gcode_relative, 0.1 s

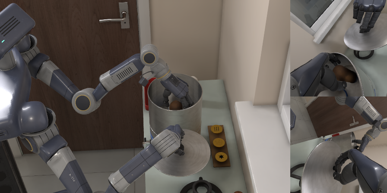R 527 -304 302, 50 2 -87, -4 100 0, 24, tips 14 27 124, 23 64 125, 6 66 125, -10 43 56, -22 41 51. L 591 -104 293, 0 1 -100, -69 72 0, 62, tips 15 -8 124, 24 -85 126, 6 -86 125, -10 -40 66, -22 -39 59. Base. Camera 161 -1295 1569, 18 70 -69, 95 -30 -5

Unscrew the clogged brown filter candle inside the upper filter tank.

T1 G91 G1 X0.0 Y0.0 Z0.0 A0.0 B0.0 C0.0 S9.0
T2 G91 G1 X0.0 Y0.0 Z0.0 A0.0 B0.0 C0.0 S56.8
T2 M100 (thumb) 0.0 -4.5 0.0
T2 M100 (index) 0.0 4.2 0.0
T2 M100 (middle) 0.0 4.1 0.0
